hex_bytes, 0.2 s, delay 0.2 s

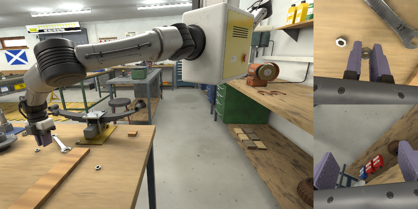R 381 47 1228, 0 100 0, 72 0 69, 94. L -489 336 592, 0 100 0, 97 0 -26, 16. Base. Camera 383, -1 30 95, 100 4 0

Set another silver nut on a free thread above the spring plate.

8008008008008008000008768717478097FC5CFFFB800800800
